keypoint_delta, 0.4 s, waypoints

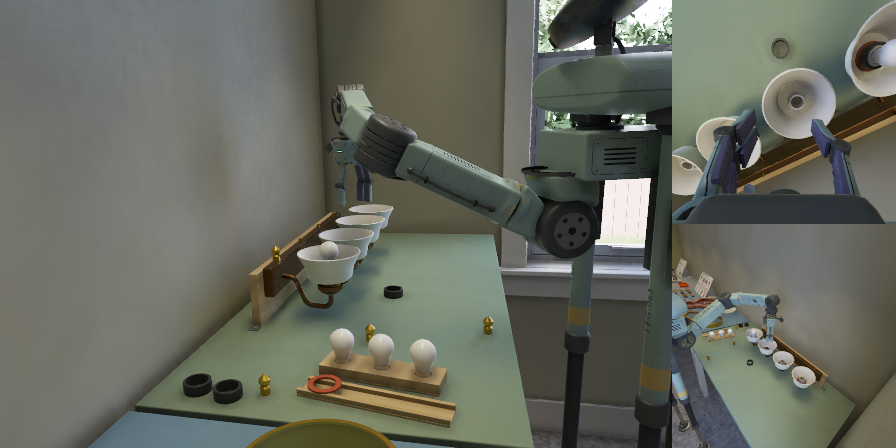R 35 212 1305, -1 100 1, -72 0 -70, 70. Base. Camera 454, -1 21 98, 100 5 0

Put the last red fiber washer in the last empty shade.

R478520345519500473483500527 B500500500
